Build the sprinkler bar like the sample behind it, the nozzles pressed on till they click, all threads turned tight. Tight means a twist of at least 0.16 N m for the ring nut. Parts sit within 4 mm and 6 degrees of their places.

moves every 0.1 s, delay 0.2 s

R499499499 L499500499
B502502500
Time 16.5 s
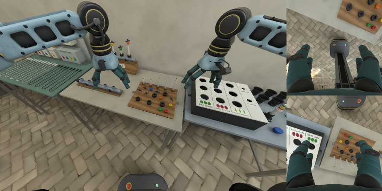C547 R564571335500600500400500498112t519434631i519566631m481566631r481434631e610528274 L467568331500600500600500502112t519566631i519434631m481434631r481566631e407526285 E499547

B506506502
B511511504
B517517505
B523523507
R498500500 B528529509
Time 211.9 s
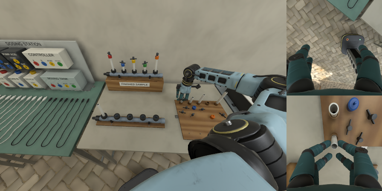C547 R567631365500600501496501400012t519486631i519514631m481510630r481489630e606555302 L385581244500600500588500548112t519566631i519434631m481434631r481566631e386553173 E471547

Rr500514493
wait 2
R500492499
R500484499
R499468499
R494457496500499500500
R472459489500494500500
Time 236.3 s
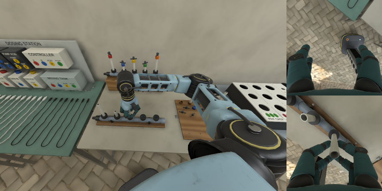C547 R484616324501600501579499562009t518487630i519513630m481505627r481494627e560571328 L385581244500600500587500548112t519566631i519434631m481434631r481566631e387553172 E471547

R501507500
R501507500
R501507499
R501507499
R501507499
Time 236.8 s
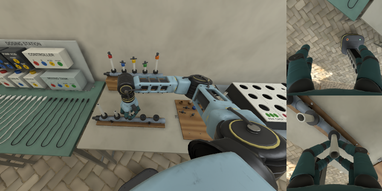C547 R484618324501600501579499562009t518487630i519513630m481505627r481494627e560572328 L385581244500600500587500548112t519566631i519434631m481434631r481566631e387553172 E471547

R501506500
R501506500
R501505500
hold
R502503499
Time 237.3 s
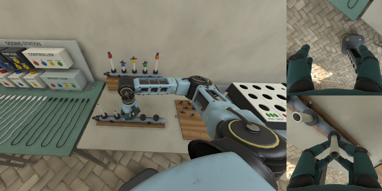C547 R484621324500600501579499562009t518487630i519513630m481505627r481494627e560573328 L385581244500600500587500548112t519566631i519434631m481434631r481566631e387553172 E471547

R501500500
R501499500
hold
hold
hold
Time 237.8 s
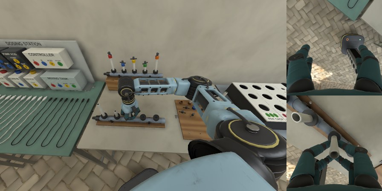C547 R484621324500600501579499562009t518487630i519513630m481505627r481494627e560573328 L385581244500600500587500548112t519566631i519434631m481434631r481566631e387553173 E471547

hold
R502500499t500507498i500488495m500493497r500507497
Rt500501500i500501500m500499500r500499500
Rt500498500i500502500m500502500r500498500
Rt500496500i500504500m500504500r500496500
Rt500491500i500508500m500511501r500491501
Rt500491500i500508500m500513502r500489502
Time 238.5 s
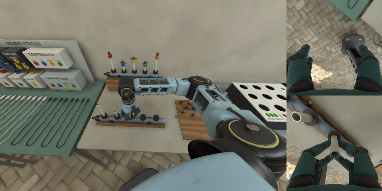C547 R484621324500600501579499562013t518486631i519515630m481506628r481492628e560573328 L385581244500600500588500548112t519566631i519434631m481434631r481566631e387553173 E471547

Rt500495500i500505500m500512502r500490502
Ri500502501m500508502r500493502
Rr500495501
Rr500497501
hold
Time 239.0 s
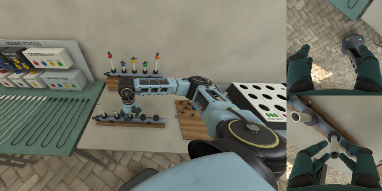C547 R484622324500600501579499562029t518477631i519523631m481520630r481480630e560573328 L385581244500600500588500548112t519566631i519434631m481434631r481566631e387553172 E471547

Rm500501500
hold
hold
hold
hold
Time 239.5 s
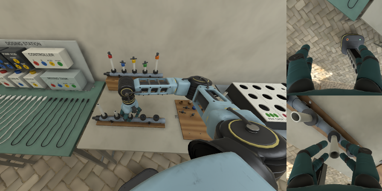C547 R484622324500600501579499562030t518477631i519523631m481523631r481477631e560573328 L385581244500600500587500548112t519566631i519434631m481434631r481566631e387553172 E471547

R502500500
hold
hold
hold
R501499500496500498500t500494500i500506499m500507500r500493500
R500498501492500494500t500491500i500509499m500509500r500491500
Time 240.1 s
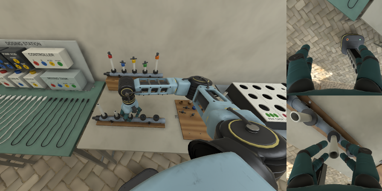C547 R484622324500600501579499562030t518477631i519523631m481523631r481477631e560573328 L385581244500600500587500548112t519566631i519434631m481434631r481566631e387553172 E471547

R499497502487500490500i500508500m500508500r500492500
R498497502482500487500e472495504
R498497503479500484500e468487505
R498498503478500483500e464482505
R497501504478501483500e461482503
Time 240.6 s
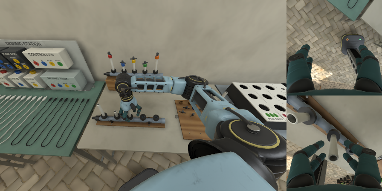C547 R484621324509599489579500562046t518469631i519531631m481531631r481469631e555573328 L385581244500600500587500548112t519566631i519434631m481434631r481566631e387553173 E471547

R497506504479501484500e460485500
R498513504483501487500e464489498
R499518503488500491500e471493497
R500518502e482497497
R500514501t500506500i500494500m500494500r500506500e489499498
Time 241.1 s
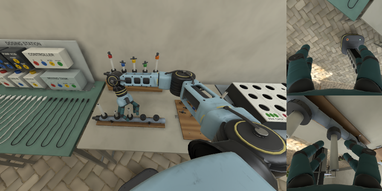C547 R483622325531587460579500561047t518468631i519532631m481532631r481468631e541567329 L385581244500600500588500548112t519566631i519434631m481434631r481566631e387553172 E471547

R501509500t500503500i500496499m500496499r500504499e495499499
R501505500t500511498i500482496m500483496r500517496
Rt500504500i500495500m500495500r500504500
Rt500500501i500500501m500497501r500503501
Rt500500501i500499500m500501501
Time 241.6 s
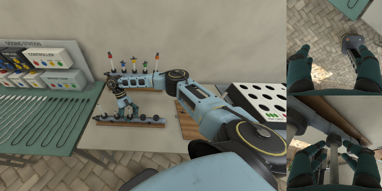C547 R483628326534583456579500561035t518474630i519525630m481525630r481475630e536566329 L385581244500600500588500548112t519566631i519434631m481434631r481566631e387553172 E471547

Rt500512497i500481494m500484495r500516495
Rt500522492i500467486m500470486r500530486
Rt500526489i500462480m500466481r500534481
Rm500479487r500521487
Ri500464482m500483491r500517491
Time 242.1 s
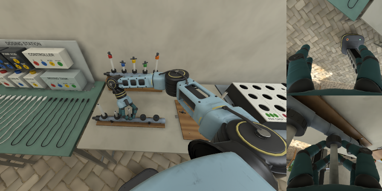C547 R483628326534583456579500561030t518476630i519522630m481505625r481494625e536566329 L385581244500600500587500548112t519566631i519434631m481434631r481566631e387553172 E471547

Rt500523491i500465483m500485492r500515492
Rt500522492i500467485m500486493r500514493
Rt500521493i500469486m500487494r500513494
Rt500520493i500470487m500489494r500511494
R501499500500502500500t500518495i500473489m500491496r500509496
R501499499500512500500t500517495i500474490m500492496r500508496
R500499499500524500500i500475490m500493496
R500500499500533500500t500516495i500476491m500494497r500506497
R500500499500537501500t500515496i500477492m500495498r500505498
R499500499500539500500t500514496i500478492m500496498r500504498
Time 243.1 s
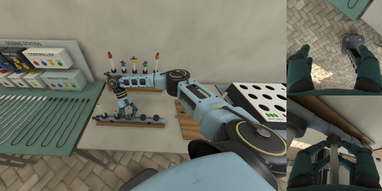C547 R483628325530583453585500553030t518476631i519522631m481506626r481494626e538566329 L385581244500600500588500548112t519566631i519434631m481434631r481566631e387553172 E471547

R499499499500539500500i500479493
R499500499500539500500t501513496i500480493m500497498r500503498
R499499500500538501500m500497499r500503499
R499499500499536501500i500481494m500498499r500502499
R499500500499532500500
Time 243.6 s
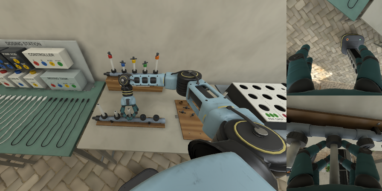C547 R481628325503583445600500504030t518476631i519522631m481506626r481494626e551568330 L385581244500600500587500548112t519566631i519434631m481434631r481566631e387553172 E471547

R499500501499529500500
R500499501500528500500
R500499501500530500500
R500499500500531500500
R500499500500524501500
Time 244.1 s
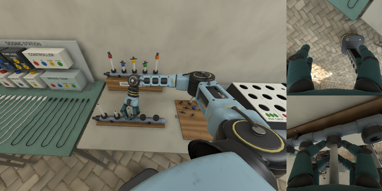C547 R480628325478583449592500461030t519476631i519522631m481507626r481493626e563568329 L385581244500600500587500548112t519566631i519434631m481434631r481566631e387553172 E471547

hold
hold
R500499500500503500500
hold
hold
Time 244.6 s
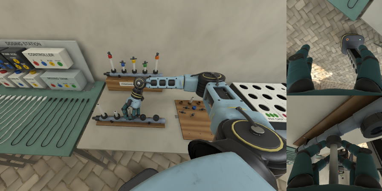C547 R479628326465583457578500437030t518476631i519522631m481507626r481493626e570567327 L385581244500600500587500548112t519566631i519434631m481434631r481566631e387553172 E471547

hold
Rt500509498i500486496
Rt500503499i500495499m500499500r500501500
Rt500499500i500501500m500501500r500499500
Rt500497500i500503500m500503500r500497500
R501500499t500495500i500504500m500505500r500495500
Rt500491500i500509500m500518503r500482503
Rt500495500m500519504r500481504
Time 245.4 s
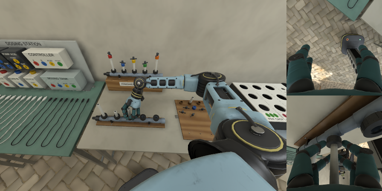C547 R479628326464583457577500436036t518473631i519525631m481508627r481491627e570567327 L385581244500600500587500548112t519566631i519434631m481434631r481566631e387553172 E471547

Rt500499500i500504500m500517503r500484503
Rm500510502r500490502
Ri500499500
hold
Rm500502500r500498500
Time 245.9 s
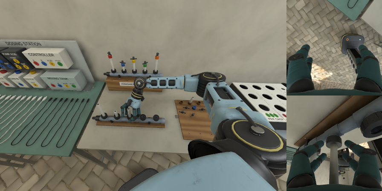C547 R479628326464583457577500436048t518468631i519532631m481528630r481472631e571567327 L385581244500600500587500548112t519566631i519434631m481434631r481566631e387553172 E471547

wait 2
R503494502
R506487506
R512475513e508487500
R520464519500501500500
R535459525502504498500
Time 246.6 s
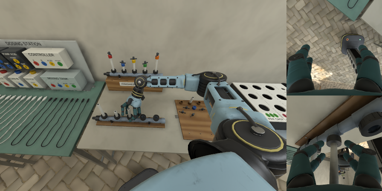C547 R480627326464583457577500436047t518469631i519532631m481532631r481469631e571567327 L385581244500600500587500548112t519566631i519434631m481434631r481566631e387553172 E471547

R550460529504509496500t500505500i500495500m500495500r500505500
R564470530506513494500
R573481529507517492500t500505500i500495500m500495500r500505500
R578492526508519490500t500505500i500495500m500495500r500505500
R580499524508521488500t500505500i500495500m500495500r500505500
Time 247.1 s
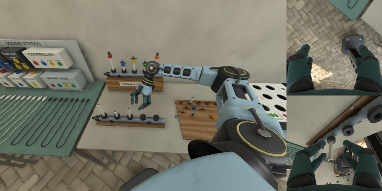C547 R496612337464586465570500429039t518473631i519528631m481528631r481472631e582559323 L385581244500600500587500548112t519566631i519434631m481434631r481566631e387553172 E471547

R581504523508523487500t500503499i500496499m500496499r500504499
R582507523508524486500t500510497i500484495m500484495r500516495
R582508522507524485500t500504499i500494499m500494499r500506499
R582508522506524485500t500508498i500488497m500488497r500513497
R582508522505524484500t500495502i500507503m500507503r500493503
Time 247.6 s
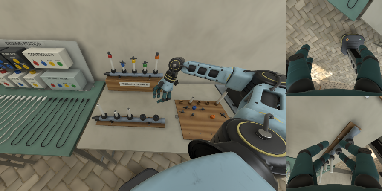C547 R528612348470594485546500411018t518482629i519517629m481517629r481483629e601555309 L385581244500600500587500548112t519566631i519434631m481434631r481566631e386553173 E471547

R582508523505524484500i500508502r500492502
R582509523504523484500
R581509522503521485500
R576509521502519487500
R569510519501516489500
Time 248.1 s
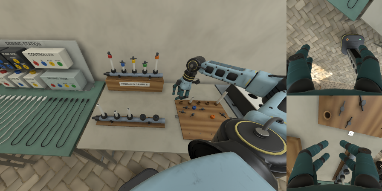C547 R560616358487599498515500401027t518478631i519521631m481521631r481479631e610553297 L385581244500600500587500548112t519566631i519434631m481434631r481566631e386553173 E471547

R554512514500512491500
R538513509500508494500
R522510505
hold
hold
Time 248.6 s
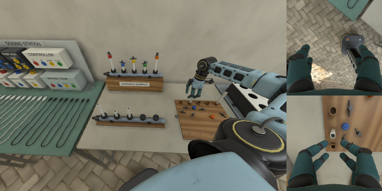C547 R582620364498600500497499400028t518478631i519522631m481522632r481478631e611552294 L385581244500600500587500548112t519566631i519434631m481434631r481566631e386553173 E471547

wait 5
R499499499
hold
hold
hold
R500505499
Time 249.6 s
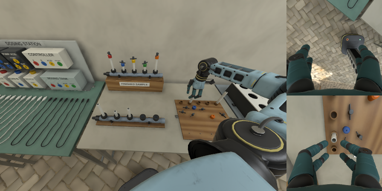C547 R584621364500600500496500400028t518478631i519522631m481522632r481478631e611552294 L385581244500600500587500548112t519566631i519434631m481434631r481566631e386553173 E471547

R500511499
R500518499
R499522499
R500521499
R500517499
